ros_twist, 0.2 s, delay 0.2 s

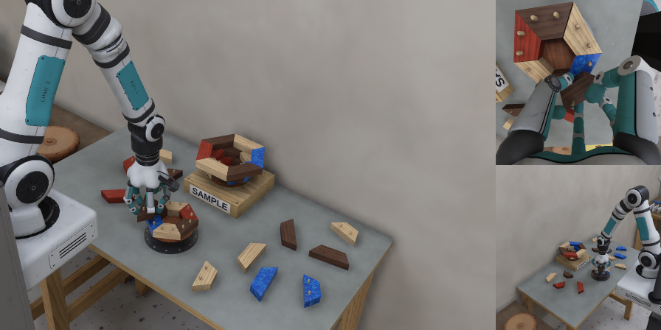R 403 -41 98, 0 0 -100, -45 89 0, 45, tips 0 -26 153, 26 -8 108, 19 27 150, -18 27 150, -25 -9 108. Base. Camera -464 -790 1048, 72 39 -58, 52 -85 8

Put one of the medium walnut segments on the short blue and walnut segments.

twist: {linear: {x: -0.002, y: -0.005, z: 0.001}, angular: {x: 0.00, y: 0.00, z: 0.00}}
gripper: {position: 0.030}
thumb: {thumb_x: 0.000, thumb_y: 0.000, thumb_z: 0.000}
index: {index_x: 0.000, index_y: 0.000, index_z: 0.000}
middle: {middle_x: 0.000, middle_y: 0.000, middle_z: 0.000}
ring: {ring_x: 0.000, ring_y: 0.000, ring_z: 0.000}
little: {little_x: 0.000, little_y: 0.000, little_z: 0.000}
cmd_vel: {linear: {x: 0.000, y: 0.000}, angular: {z: 0.00}}
